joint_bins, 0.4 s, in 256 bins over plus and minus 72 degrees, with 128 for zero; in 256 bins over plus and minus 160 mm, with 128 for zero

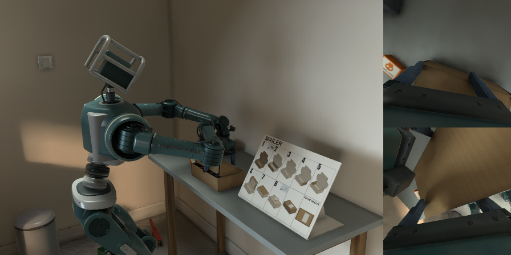R joints 76 26 -83 101 -102 68 93, 459 23 111, 13 42 -90, -30 -85 -43, 110. L joints 85 8 -96 63 -106 85 71, 584 61 79, 18 19 -96, 26 -96 -14, 110. Torso joints 355. Base. Camera -238 -1634 811, 34 90 -29, 93 -36 -3

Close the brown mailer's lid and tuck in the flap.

133 117 122 125 121 143 152 254 128 128 128 128 128 128 128 255 128 128 128 128
